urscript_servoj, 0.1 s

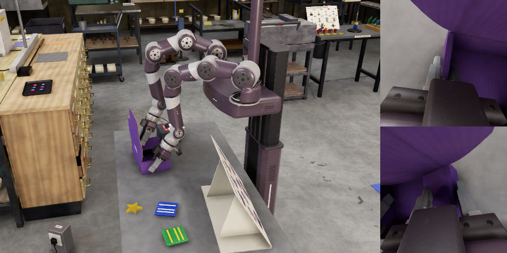R joints 10 67 30 93 -27 -43 16, 459 -187 69, 52 23 -82, 6 -97 -23, 49. L joints -36 85 12 91 36 -44 4, 450 18 30, 62 6 -78, 5 -100 -3, 14. Torso joints 893. Base. Camera 692 1549 1026, -25 -86 -45, -96 28 -1
servoj([0.1688, 1.1672, 0.5224, 1.6256, -0.4752, -0.7579, 0.2778]) # right
rq_move(122) # right
servoj([-0.6264, 1.4776, 0.2098, 1.5858, 0.6227, -0.7747, 0.0765]) # left
rq_move(216) # left
set_torso([0.893])
set_base([0.000, 0.000, 0.0000])

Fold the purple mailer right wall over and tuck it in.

servoj([0.0865, 1.2151, 0.5618, 1.5575, -0.2430, -0.7765, 0.1114]) # right
rq_move(128) # right
servoj([-0.6422, 1.5178, 0.2140, 1.5505, 0.6523, -0.8244, 0.0655]) # left
rq_move(227) # left
set_torso([0.891])
set_base([0.000, 0.000, 0.0002])
